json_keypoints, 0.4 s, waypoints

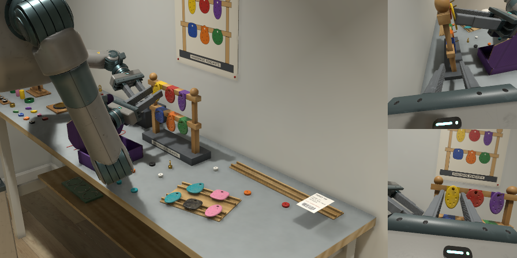R 542 116 212, 95 16 27, 17 -99 -1, 46. L 565 231 127, 10 -86 -50, -99 -12 0, 42. Base. Camera -296 -1435 826, 50 77 -40, 83 -55 -2
{"right": {"points": [427.9, 96.5, 180.1, 536.2, 148.8, 212.3, 547.5, 83.5, 212.0]}, "left": {"points": [552.6, 334.7, 186.5, 533.6, 227.8, 126.6, 595.4, 235.1, 126.4]}, "base": [0.0, 0.0, 0.000]}

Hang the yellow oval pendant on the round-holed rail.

{"right": {"points": [418.4, 94.6, 189.8, 529.2, 131.3, 222.5, 535.0, 97.5, 222.5]}, "left": {"points": [552.5, 334.7, 186.7, 533.6, 227.8, 126.7, 595.3, 235.1, 126.5]}, "base": [0.1, -0.1, 0.000]}
